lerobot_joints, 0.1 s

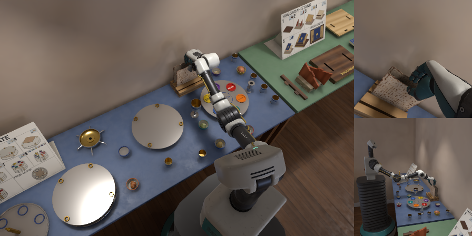R joints 54 26 54 22 -53 -7, 704 -490 197, 30 -6 -95, 94 -16 31, 17, tips 15 31 124, 21 63 126, 4 63 126, -12 64 122, -27 66 109. Torso joints 342. Base. Camera 4 265 1268, 38 -37 -85, -67 -74 2
{"j1.pos": 54.0, "j2.pos": 25.7, "j3.pos": 54.4, "j4.pos": 21.5, "j5.pos": -53.2, "j6.pos": -6.6, "grip.pos": 18, "thumb_x.pos": 15.1, "thumb_y.pos": 30.8, "thumb_z.pos": 124.4, "index_x.pos": 20.8, "index_y.pos": 62.7, "index_z.pos": 125.5, "middle_x.pos": 3.9, "middle_y.pos": 63.2, "middle_z.pos": 125.8, "ring_x.pos": -12.1, "ring_y.pos": 63.9, "ring_z.pos": 121.7, "little_x.pos": -27.4, "little_y.pos": 65.5, "little_z.pos": 109.4, "t1.pos": 342.0, "forward.pos": 0.0, "left.pos": 0.0, "turn_left.pos": 0.0}

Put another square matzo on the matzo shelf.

{"j1.pos": 53.0, "j2.pos": 25.5, "j3.pos": 52.9, "j4.pos": 22.9, "j5.pos": -50.9, "j6.pos": -8.0, "grip.pos": 18, "thumb_x.pos": 15.3, "thumb_y.pos": 30.4, "thumb_z.pos": 124.0, "index_x.pos": 20.8, "index_y.pos": 63.4, "index_z.pos": 124.8, "middle_x.pos": 3.9, "middle_y.pos": 63.7, "middle_z.pos": 125.6, "ring_x.pos": -12.1, "ring_y.pos": 63.8, "ring_z.pos": 121.7, "little_x.pos": -27.4, "little_y.pos": 65.4, "little_z.pos": 109.4, "t1.pos": 342.0, "forward.pos": 0.0, "left.pos": 0.0, "turn_left.pos": 0.0}
